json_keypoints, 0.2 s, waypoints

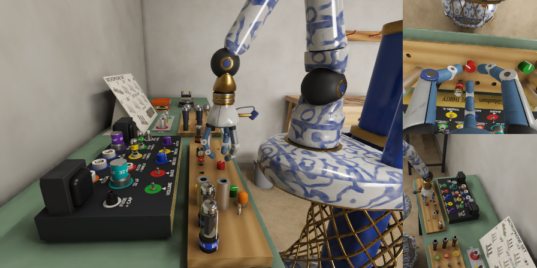R 346 30 72, -1 -1 -100, 43 90 -1, 34, tips 0 -25 146, 22 13 146, -22 12 146. Base. Camera 435 577 318, -5 -95 -32, -100 5 1
{"arm": {"points": [347.3, 31.2, 192.0, 334.9, 5.9, 72.2, 358.0, 54.7, 71.7], "thumb": [0.0, -24.9, 146.4], "index": [21.6, 12.5, 146.2], "middle": [-21.8, 12.3, 146.1]}, "base": [0.0, 0.0, 0.000]}

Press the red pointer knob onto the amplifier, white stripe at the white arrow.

{"arm": {"points": [346.9, 31.1, 186.0, 333.9, 5.8, 66.3, 357.5, 55.2, 65.8], "index": [22.2, 12.9, 146.1], "middle": [-22.1, 12.4, 146.2]}, "base": [0.0, -0.1, 0.000]}
